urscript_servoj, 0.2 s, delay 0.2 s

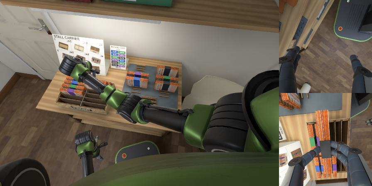R joints -42 41 66 -37 -91 -119, 595 157 242, -2 -3 -100, -91 42 0, 20, tips 0 -18 145, 12 19 146, -12 19 147. L joints 6 -30 110 0 -110 0, 224 237 -14, 17 2 -99, -98 -10 -17, 126, tips 0 75 145, 12 -74 147, -12 -74 147. Torso joints 718. Base. Head -15 62. Camera 95 -14 904, 45 -12 -89, -26 -97 0
servoj([-0.7394, 0.7158, 1.1548, -0.6444, -1.5823, -2.0841]) # right
rq_move(215) # right
set_thumb([0.000, -0.018, 0.145]) # right
set_index([0.012, 0.019, 0.146]) # right
set_middle([-0.012, 0.019, 0.147]) # right
servoj([0.1023, -0.5276, 1.9196, -0.0030, -1.9149, -0.0013]) # left
rq_move(0) # left
set_thumb([0.000, 0.075, 0.145]) # left
set_index([0.012, -0.074, 0.147]) # left
set_middle([-0.012, -0.074, 0.147]) # left
set_torso([0.718])
set_base([0.000, 0.000, 0.0000])
set_head([-0.2631, 1.0852])

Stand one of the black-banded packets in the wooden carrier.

servoj([-0.7661, 0.8185, 0.8754, -0.6651, -1.4873, -1.9819]) # right
rq_move(245) # right
set_thumb([0.000, -0.008, 0.141]) # right
set_index([0.012, 0.011, 0.144]) # right
set_middle([-0.012, 0.010, 0.144]) # right
set_base([0.000, 0.000, -0.0001])
